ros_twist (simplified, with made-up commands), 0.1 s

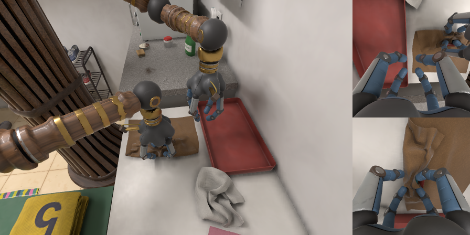R 627 -143 848, 1 0 -100, 37 93 0, 51, tips 0 -38 177, 29 0 173, 1 32 175, -31 -1 174. L 759 -1 954, 0 -15 -99, -35 -93 14, 40, tips 0 30 179, 30 0 179, 0 -30 178, -29 0 179. Base. Camera 834 -444 1419, -26 62 -74, 94 33 -5

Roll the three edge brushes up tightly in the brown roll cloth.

right_twist: {linear: {x: 0.000, y: 0.000, z: 0.000}, angular: {x: 0.00, y: 0.00, z: 0.00}}
right_gripper: {position: 0.089}
right_thumb: {thumb_x: 0.000, thumb_y: 0.000, thumb_z: 0.000}
right_index: {index_x: 0.061, index_y: -0.003, index_z: -0.003}
right_middle: {middle_x: 0.000, middle_y: 0.060, middle_z: -0.006}
right_ring: {ring_x: -0.038, ring_y: 0.001, ring_z: -0.001}
left_twist: {linear: {x: 0.003, y: 0.000, z: -0.003}, angular: {x: 0.00, y: 0.00, z: 0.00}}
left_gripper: {position: 0.040}
left_thumb: {thumb_x: 0.000, thumb_y: 0.000, thumb_z: 0.000}
left_index: {index_x: 0.000, index_y: 0.000, index_z: 0.000}
left_middle: {middle_x: 0.000, middle_y: 0.000, middle_z: 0.000}
left_ring: {ring_x: 0.000, ring_y: 0.000, ring_z: 0.000}
cmd_vel: {linear: {x: 0.000, y: 0.000}, angular: {z: 0.00}}
